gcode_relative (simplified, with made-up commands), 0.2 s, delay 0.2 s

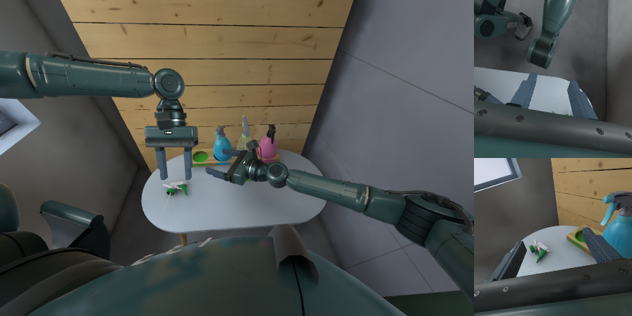R 448 180 178, 21 96 -20, 98 -21 0, 92. L 306 234 262, -53 -14 -83, -26 97 0, 51. Base. Camera 107 21 581, 67 18 -72, 26 -97 0

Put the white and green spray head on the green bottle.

T2 G91 G1 X15.9 Y31.5 Z-41.6 A0.0 B-0.3 C0.0 S51.1
